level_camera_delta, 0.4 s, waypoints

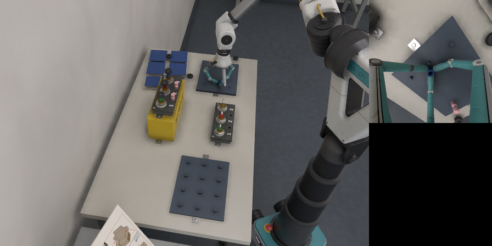R 186 1071 1218, 0 100 0, -15 0 99, 14, tips 0 -13 168, 11 7 167, -11 7 167. Base. Camera 1063, 1 74 67, 100 -2 0

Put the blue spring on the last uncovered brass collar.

R500500500500501500486t500504498i495497498m505497498 B500499500
